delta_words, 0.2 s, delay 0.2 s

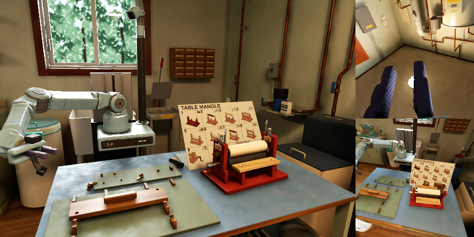R -381 268 651, 93 0 -36, 36 0 93, 25. Base. Camera 454, 0 23 97, 100 -1 0

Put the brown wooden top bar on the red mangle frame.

R right 10 down 5 ccw 1 tipleft 6 open 12 B500500500
